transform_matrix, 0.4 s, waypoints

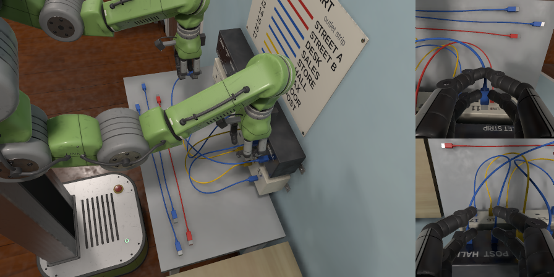R 523 -185 265, 0 0 -100, 1 100 0, 22, tips 19 -19 147, 18 19 147, -18 19 147, -18 -19 147. L 450 115 238, 0 0 -100, -1 100 0, 0, tips 19 4 147, 18 -4 147, -18 -11 146, -18 12 146. Base. Camera 254 -530 925, 23 49 -84, 95 -29 10
right matrix: -1.000 0.014 0.005 0.523 0.014 1.000 -0.001 -0.185 -0.005 -0.001 -1.000 0.265; gripper: 0.022; thumb: 0.019 -0.019 0.147; index: 0.018 0.019 0.147; middle: -0.018 0.019 0.147; ring: -0.018 -0.019 0.147
left matrix: -1.000 -0.011 -0.002 0.450 -0.011 1.000 -0.001 0.115 0.002 -0.001 -1.000 0.238; gripper: 0.000; thumb: 0.019 0.004 0.147; index: 0.018 -0.004 0.147; middle: -0.018 -0.011 0.146; ring: -0.018 0.012 0.146
base: 0.000 0.000 0.000

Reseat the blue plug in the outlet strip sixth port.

right matrix: -1.000 0.013 -0.001 0.537 0.013 1.000 0.000 -0.063 0.001 0.000 -1.000 0.264; gripper: 0.021
left matrix: -1.000 -0.011 -0.003 0.451 -0.011 1.000 -0.002 0.116 0.003 -0.002 -1.000 0.237; thumb: 0.019 -0.028 0.123; index: 0.018 0.040 0.110; middle: -0.018 0.032 0.115; ring: -0.018 -0.031 0.115
